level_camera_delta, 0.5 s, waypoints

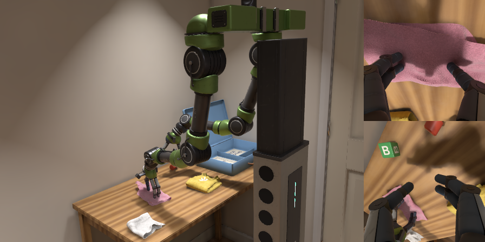R -97 654 1790, -17 98 -3, 98 17 11, 39, tips 0 -29 145, 12 27 147, -12 28 147. L -197 766 1572, 4 100 0, -51 2 86, 82, tips 0 52 145, 12 -48 146, -12 -46 147. Base. Camera 782, -1 24 97, 100 5 0

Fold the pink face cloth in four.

R500500500500500500501t500500500i500500500m500500500 L500501500500500500419t500454490i500537495m500536494 B500500500
